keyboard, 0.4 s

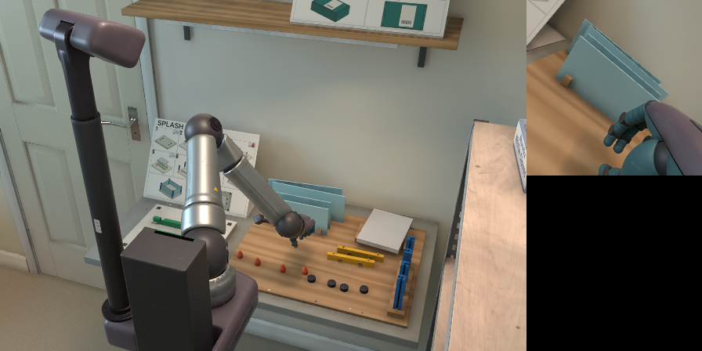R 97 1123 1419, 7 98 21, 31 -22 93, 20, tips 15 29 125, 24 64 125, 6 64 125, -10 40 65, -22 39 59. Base. Camera 1202, 0 53 85, 100 1 0

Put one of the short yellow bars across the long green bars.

> d104 f4 s20 i2 q1 l1
